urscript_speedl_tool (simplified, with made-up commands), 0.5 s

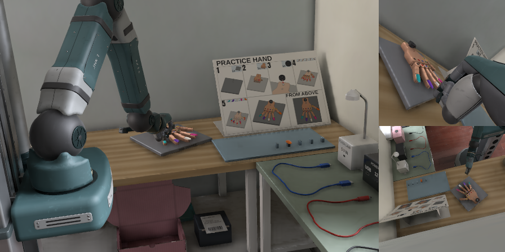R -106 526 1418, 17 89 42, 33 -45 83, 0, tips 21 44 80, 18 47 124, 6 43 75. Base. Camera 591, -2 32 95, 100 6 0

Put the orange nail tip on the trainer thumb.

speedl(in_tool([-0.011, -0.029, 0.025, -0.02, -0.01, 0.01]), a=5)
rq_move(255)
set_thumb([0.000, 0.000, 0.000])
set_index([0.000, 0.000, 0.000])
set_middle([0.000, 0.000, 0.000])
set_base([0.000, 0.000, 0.000])
